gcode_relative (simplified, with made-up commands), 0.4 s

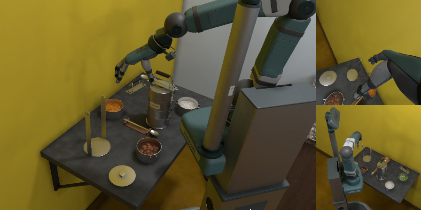R 181 366 391, -1 0 -100, 36 93 0, 96, tips 15 -12 123, 21 106 124, 4 106 125. Base. Camera -666 603 964, 74 -29 -60, -29 -95 9

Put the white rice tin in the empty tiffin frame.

G91 G1 X-1.5 Y1.3 Z0.3
M100 (base) -1.3 0.0 -1.7
